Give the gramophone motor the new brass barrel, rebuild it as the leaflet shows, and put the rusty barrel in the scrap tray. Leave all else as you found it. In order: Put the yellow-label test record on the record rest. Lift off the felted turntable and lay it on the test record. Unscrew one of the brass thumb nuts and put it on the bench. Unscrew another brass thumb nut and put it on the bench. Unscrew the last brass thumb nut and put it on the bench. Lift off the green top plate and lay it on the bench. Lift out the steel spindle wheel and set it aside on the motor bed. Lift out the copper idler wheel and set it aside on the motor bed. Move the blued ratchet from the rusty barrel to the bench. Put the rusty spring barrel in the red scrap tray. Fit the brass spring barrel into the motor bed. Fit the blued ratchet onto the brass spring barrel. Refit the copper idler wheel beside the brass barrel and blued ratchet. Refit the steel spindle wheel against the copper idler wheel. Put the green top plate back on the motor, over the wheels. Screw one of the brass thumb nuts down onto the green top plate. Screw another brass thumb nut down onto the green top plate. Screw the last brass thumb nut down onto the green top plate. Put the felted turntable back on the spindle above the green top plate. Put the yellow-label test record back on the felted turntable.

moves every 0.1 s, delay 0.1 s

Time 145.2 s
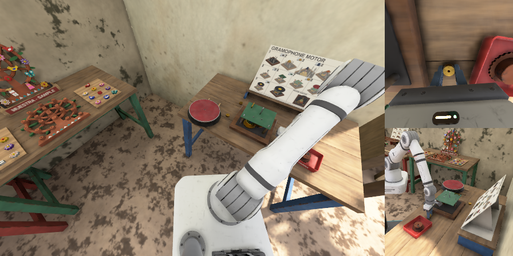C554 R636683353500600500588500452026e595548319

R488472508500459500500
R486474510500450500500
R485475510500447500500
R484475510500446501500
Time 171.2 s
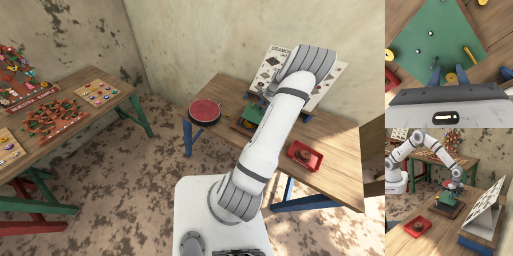C554 R613657403500600500461500592035e575548336

R505499503
hold
hold
R500500500500500500465
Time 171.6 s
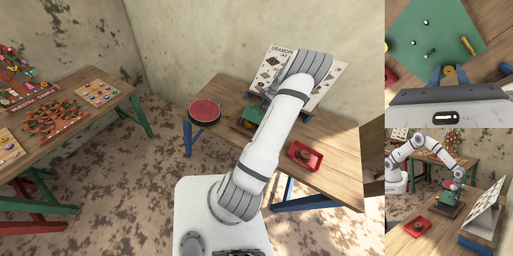C554 R617657406500600500461500592035e577550337

R500500500
hold
hold
R500500500500504500500
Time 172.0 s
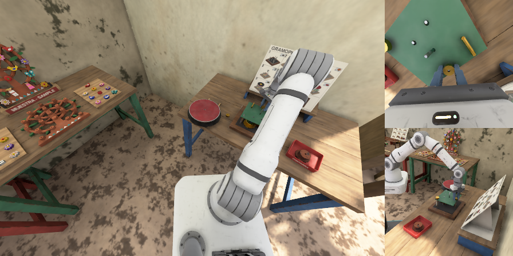C554 R617657406500600500461500592027e577550337

R500500500500523500500
R500500500500544500500
R500500500500556499500
R500500500500558499500
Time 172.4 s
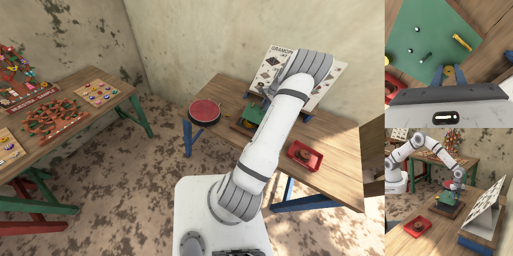C554 R617657406500600500492500600026e577550337

R500500500500558499500
R500500500500558500500
R500500500500558500500
R500500500499558500500
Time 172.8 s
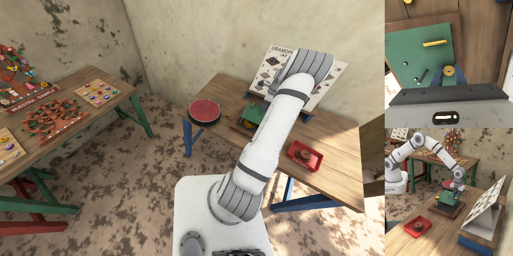C554 R617657406500600500568500573026e576550337

R500500500499559500500
R500500500499559500500
R500500500500558500500
R500499500500558500500
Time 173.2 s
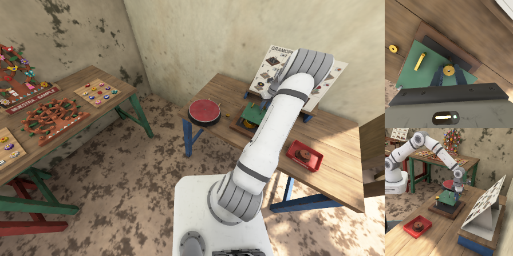C554 R617657406500600500600500499026e577550337

R500499500500558499500
R500499500499558499500
R500499500499559500500
R500499500500559500500
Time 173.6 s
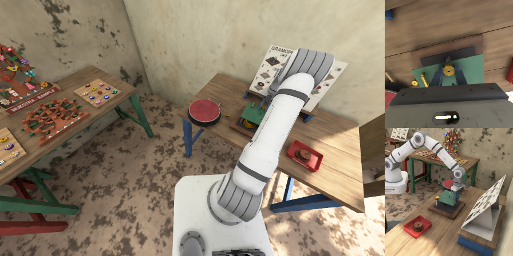C554 R617657406500600500567500426026e576550337

R500499500500559499500
R500499500500560499500
R500500500500560500500
R500500500500560500500
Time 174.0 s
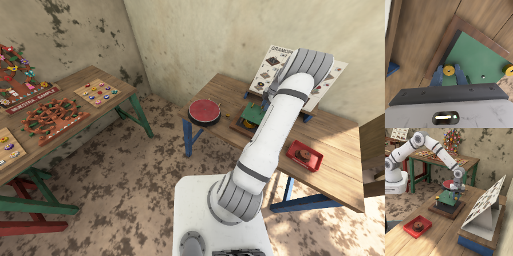C554 R617657406500600500501500400028e576550337

R500500500500559500500
R500500500500559500500
R500500500500560500500
R500500500499560500500
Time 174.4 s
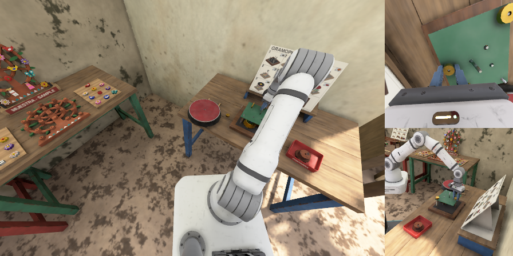C554 R617657406500600500420500440028e577550337

R500500500499559500500
R500499500500555499500
R500498499500537499500
R500496500500516500500
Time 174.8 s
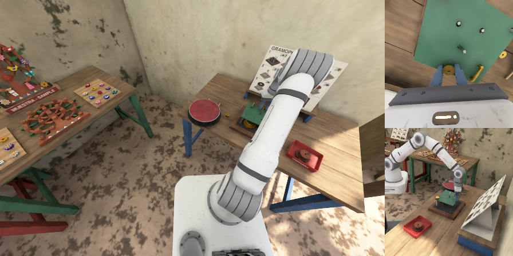C554 R617657406500600500401500517028e576550337

R500496500
hold
hold
R500496500500500500511
hold
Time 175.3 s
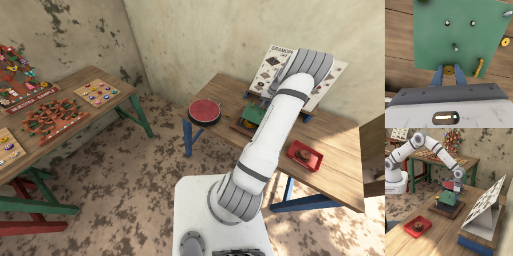C554 R617657405500600499405500530026e576550337

hold
hold
R499495500500499500500
R498483500500497500500
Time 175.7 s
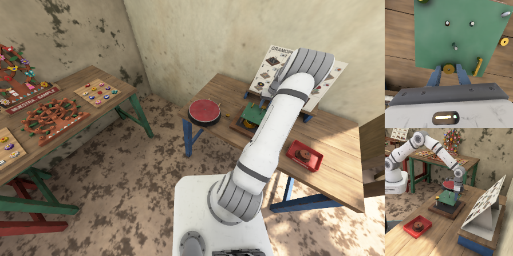C554 R617656406500600500405500530037e576550337

R492478500500488500505
R483483502500473500500
R474493504500459500500
R469500505500450500500
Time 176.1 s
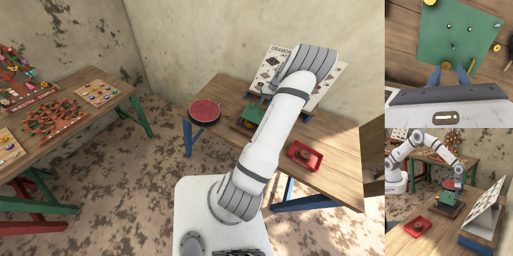C554 R614649406500600500401500512042e573546335

R467505504500446501500
R466506504500445501500
R466505505500445501500
R465505505500445500500
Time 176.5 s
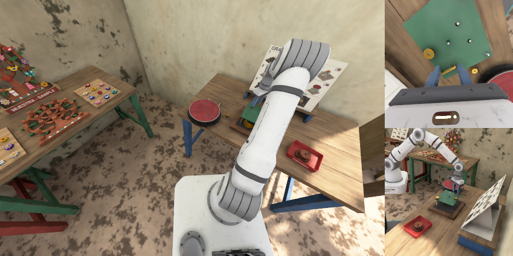C554 R600651408500600500419500441042e567544335

R465505505500445501500
R466505505500444501500
R466505504500444501500
R466505504500445500500
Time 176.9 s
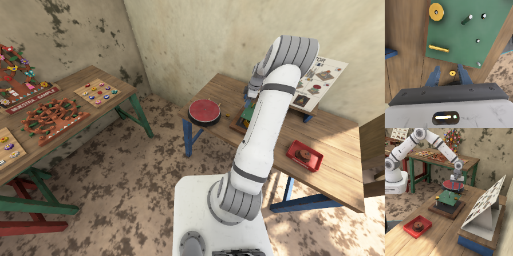C554 R586653410500600500485500401042e560542337

R467506505500446501500
R469509505500449501500
R473515504500455501500
R478523503500464500500
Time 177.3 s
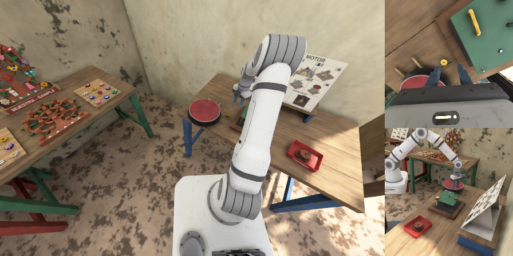C554 R572656412500600500558500419042e554542339

R484532502500475500500
R491541501500485500500
R495542500500492501500
R498535500
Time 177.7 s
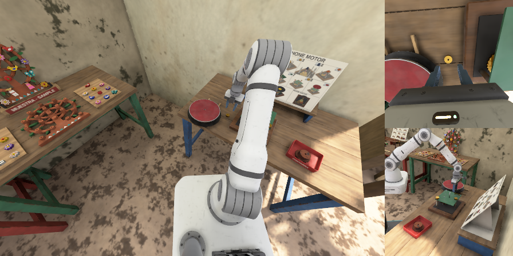C554 R565668412501600500585499448042e551548344

R500522500501500500500
R501509500
R500502500
hold
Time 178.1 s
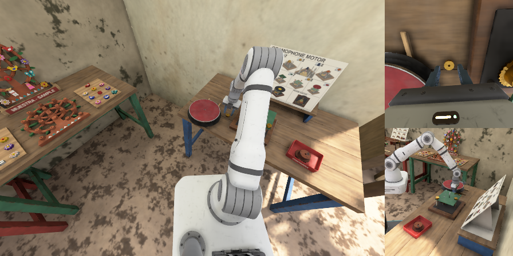C554 R565679412500600500587500450042e552553349

hold
R501509500
R501517500
R501518500
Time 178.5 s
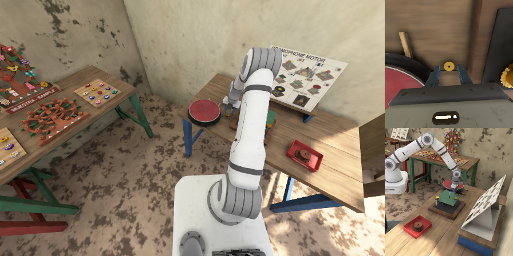C554 R565681413500600500586500450042e552554349

R501511500500500500460
R500504499500500500460
R500501499500500500460
R500500500500500500464
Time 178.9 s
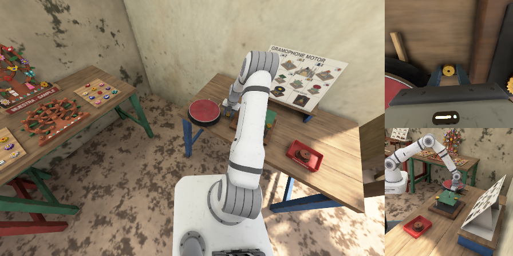C554 R565685412500600500586500450032e553557351

R500500500
hold
R500498499500499500500
R500487499500496500500
R502476498500491500500
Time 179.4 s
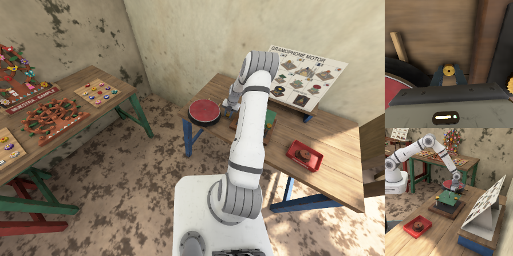C554 R565685412500600500587500450026e553557351

R505471493500476500500
R508474489500461500500
R509477487500451500500
R509478487500448500500
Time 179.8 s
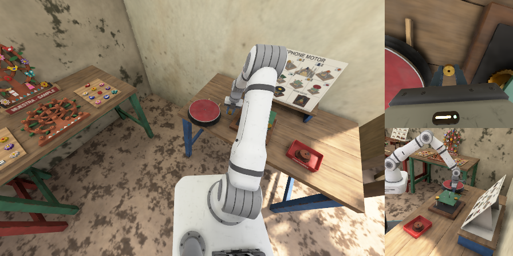C554 R567675410500600500598500480026e553550346

R509478486500447500500
R510478486500447500500
R510478486499446500500
R510478486499446500500
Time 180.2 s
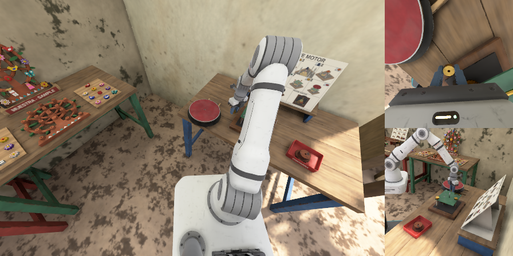C554 R571666405500600501585499553026e554543339

R510478486500447500500
R510478486500447501500
R509478486500447500500
R510479487500447500500
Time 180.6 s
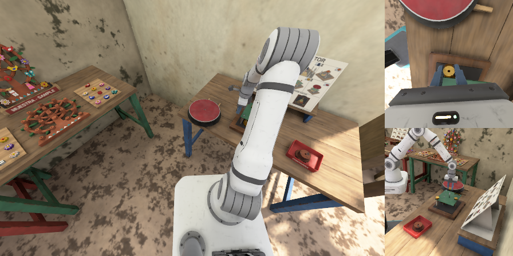C554 R575657399500600500525500597026e555536332

R510479487500447500500
R510479486500447500500
R509482487500449500500
R508489488500455500500
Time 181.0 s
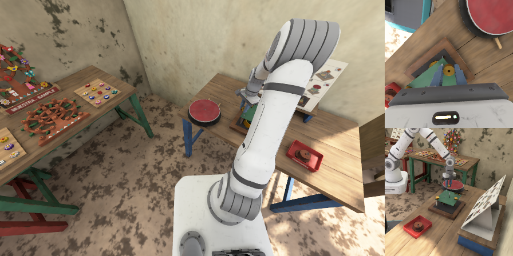C554 R579649394500600500460500592026e556531324

R505506492499469500500
R503519496500484500500
R501517499500494500500
hold
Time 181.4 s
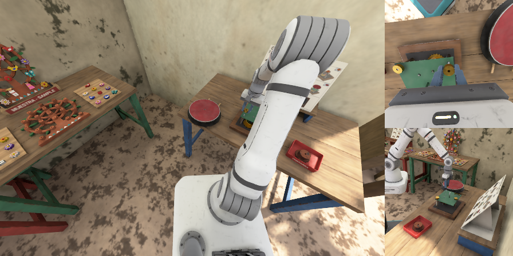C554 R581648390500600500418500557026e557530323

R500500499
hold
R500501500
R500504500
